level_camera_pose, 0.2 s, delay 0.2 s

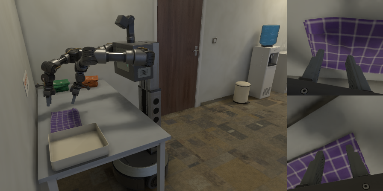R -743 572 1362, -15 99 -3, -19 0 98, 39. L -568 572 1398, -37 93 -7, 20 1 -98, 40. Base. Camera 1454, -1 36 93, 100 2 0
R314643591485599497481500598039 L358643600463593493520501402040 B500500500

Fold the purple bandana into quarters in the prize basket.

R314643591485599497480500598039 L358643599463593493520501402040 B500500519
